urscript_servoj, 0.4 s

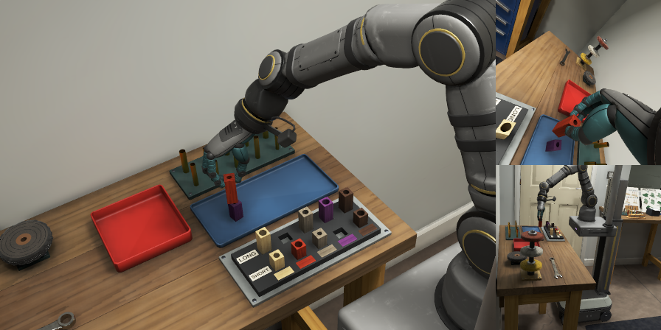R joints -8 18 8 108 45 38 -84, 461 204 956, 0 0 -100, 40 92 0, 14, tips 13 25 104, 20 52 105, 6 52 105. Torso joints 540. Base. Camera -251 511 1673, 67 -33 -67, -50 -86 -8
servoj([-0.1388, 0.3173, 0.1432, 1.8871, 0.7824, 0.6596, -1.4647])
rq_move(210)
set_thumb([0.013, 0.025, 0.104])
set_index([0.020, 0.052, 0.105])
set_middle([0.006, 0.052, 0.105])
set_torso([0.540])
set_base([0.000, 0.000, 0.0000])

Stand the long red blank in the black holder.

servoj([0.0150, 0.2215, 0.1612, 2.1211, 0.8338, 0.8581, -1.9532])
rq_move(255)
set_thumb([0.014, 0.038, 0.100])
set_index([0.019, 0.045, 0.103])
set_middle([0.005, 0.046, 0.102])
